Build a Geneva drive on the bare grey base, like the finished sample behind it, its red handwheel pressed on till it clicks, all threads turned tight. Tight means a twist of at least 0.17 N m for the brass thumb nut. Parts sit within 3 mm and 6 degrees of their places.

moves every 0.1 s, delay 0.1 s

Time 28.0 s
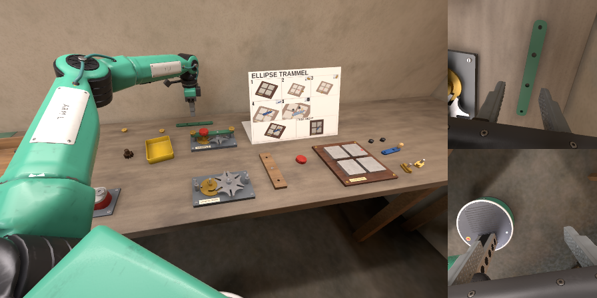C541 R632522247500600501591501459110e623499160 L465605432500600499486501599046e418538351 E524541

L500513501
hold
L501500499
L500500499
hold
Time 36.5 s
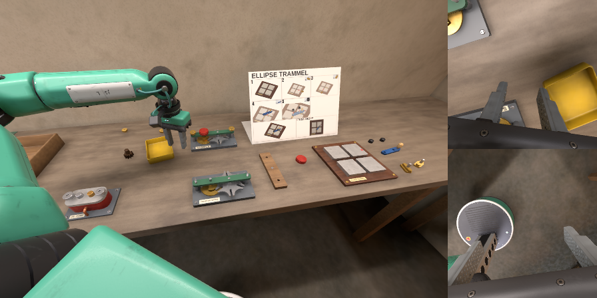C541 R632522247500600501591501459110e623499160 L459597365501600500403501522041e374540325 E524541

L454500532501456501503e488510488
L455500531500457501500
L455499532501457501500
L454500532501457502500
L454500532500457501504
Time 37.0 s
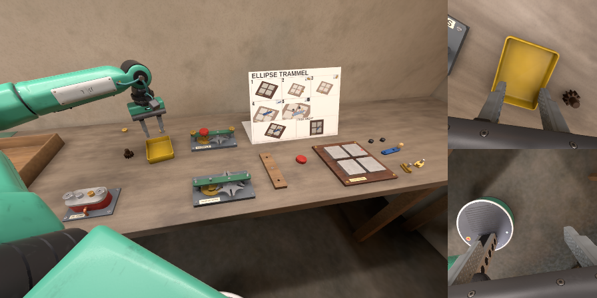C541 R632522247500600501591501459110e623499160 L434597383501600500418500442044e367547318 E524541

L455499532501457501500
L455499531501458501500
L454499532501459501500
L454499533501462501500
L453500534500472501500
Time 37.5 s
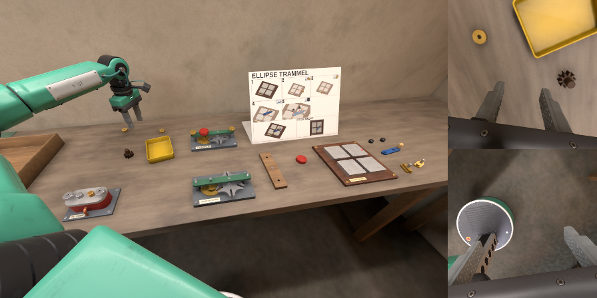C541 R632522247500600501591501459110e624499160 L408597401501600500486500401048e367549318 E524541

L453502533500483501503
L457512530501492501500
L465522525
L479525516
L492523507
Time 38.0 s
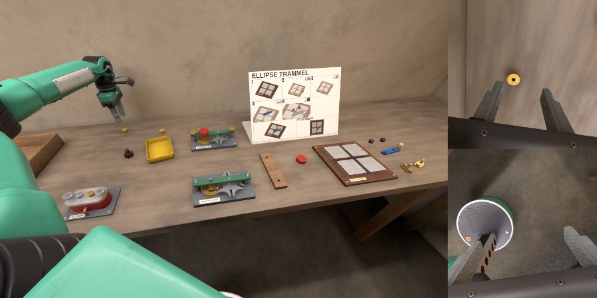C541 R632522247500600501591500459110e624499160 L384603418501600499517499401051e373548326 E524541

L500513501
hold
hold
hold
hold
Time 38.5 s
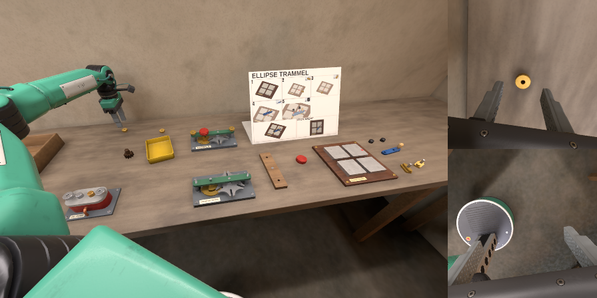C541 R632522247500600501591500459110e624499160 L382610420500600500516500401051e374549327 E524541

hold
L501498499
L502498499
hold
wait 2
L499504498500500500495
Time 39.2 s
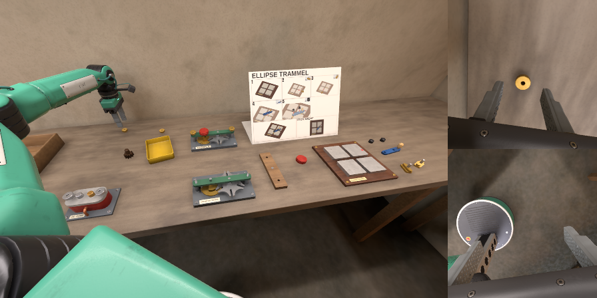C541 R632522247500600501591500459110e624499160 L383610420500600500516500401051e375549327 E524541

L498511498500500500489
L498517498
L499519498
L500516498
L500512498
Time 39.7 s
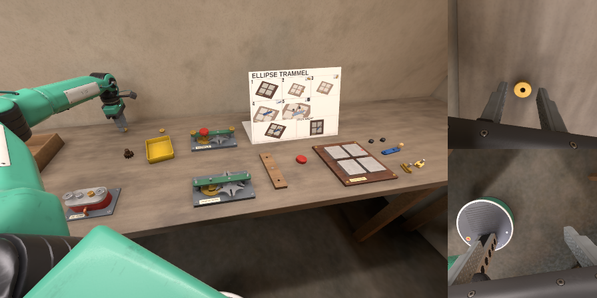C541 R632522247500600501591500459110e624499160 L382618420500600500516500401040e374552327 E524541

hold
L500500499500500500497
hold
L501499499500500500477
hold
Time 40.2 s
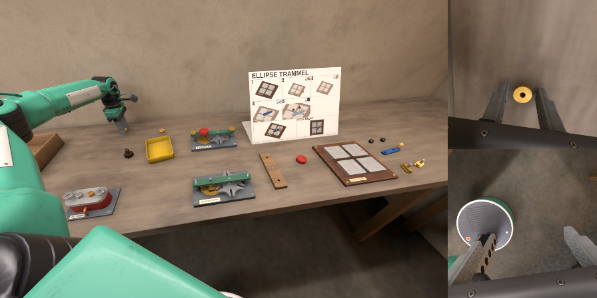C541 R632522247500600501591500459110e624499160 L382620420500600500516499401027e374553328 E524541

hold
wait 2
L500487499
L501473499
L504459495
L510452490
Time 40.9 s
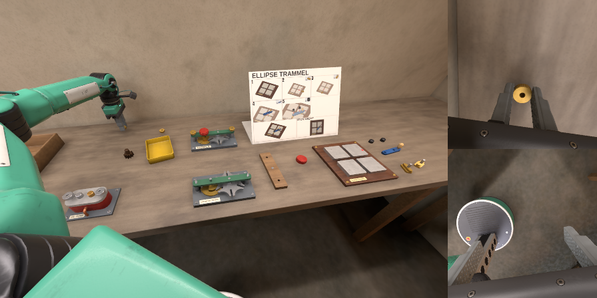C541 R632522247500600501591500459110e624499160 L382615420500600500516500401024e374551327 E524541

L522457480
L534469470500501500500e486495483
L541483464500505500500
L544492461499509500500
L545498459499513500500
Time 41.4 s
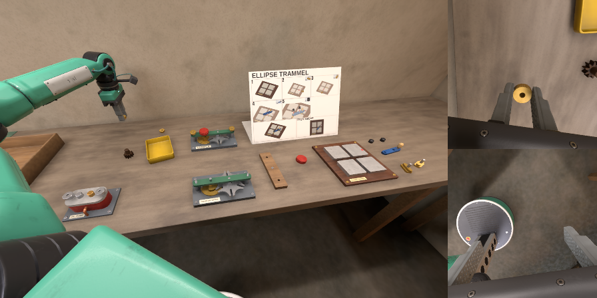C541 R632522247500600501591500459110e623499160 L395596408500600501513501401024e367549319 E524541

L545499460499515499500
L545500459499517499500
L545500460499517499500
L545500460499517499500
L545500459499517499500e502496502
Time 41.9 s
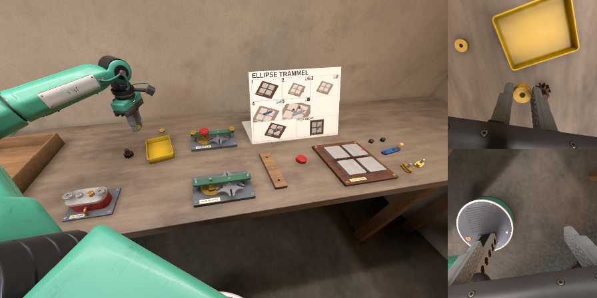C541 R632522247500600501591500459110e623499160 L420596386499600500485500401024e363553313 E524541

L545500459499516499500e504491504
L546499459499517499500
L545499460499517499500
L545500460499517500500
L545500460499517500500
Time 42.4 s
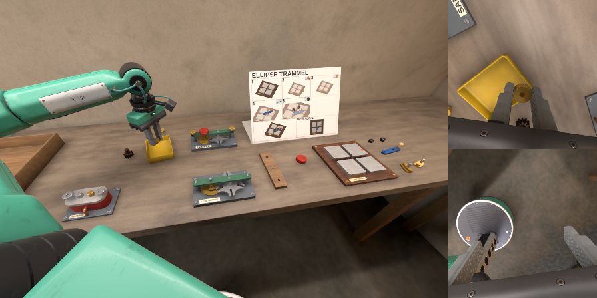C541 R632522247500600501591500459110e623499161 L444595365500600500455500411024e365549316 E524541

L545500460499516499500
L544500460499516499500e524479522
L545500460499516499500e529477525
L544501461499514499500e534476526
L540505464499511499500e536480525
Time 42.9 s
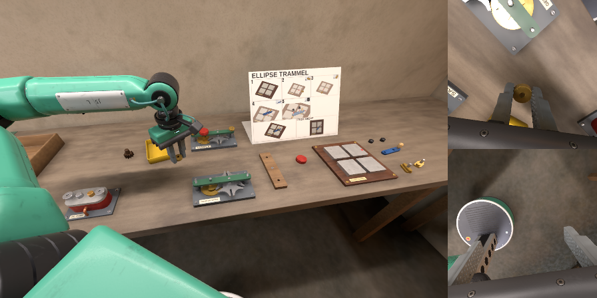C541 R632522247500600501591500459110e623499160 L468596343499600500430500429024e377539327 E524541

L527511475499506499500e527489518
L514516486
L505512494
hold
hold
